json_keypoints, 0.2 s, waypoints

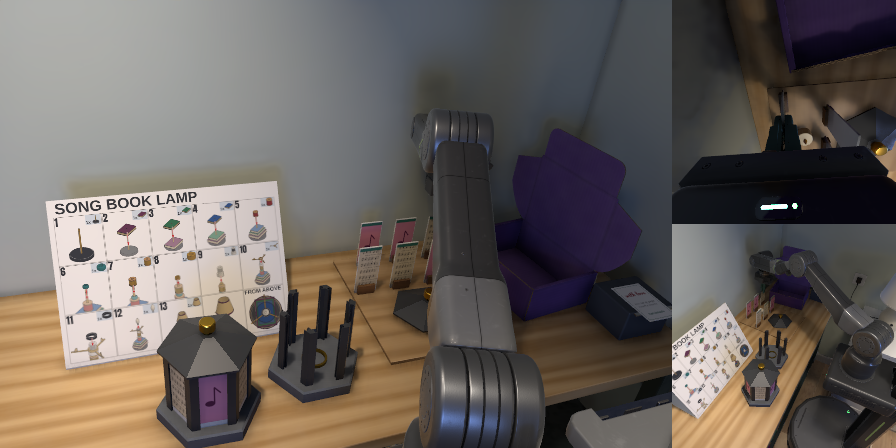R 743 -350 916, 4 0 -100, -100 2 -4, 2. Base. Camera -328 352 1633, 79 -33 -52, -34 -94 8
{"arm": {"points": [738.5, -349.7, 1035.6, 754.0, -349.9, 916.0, 732.0, -349.5, 915.2]}, "base": [0.0, 0.0, 0.000]}

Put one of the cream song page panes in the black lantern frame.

{"arm": {"points": [738.2, -349.8, 1040.4, 754.6, -349.9, 920.9, 730.3, -349.5, 920.1]}}
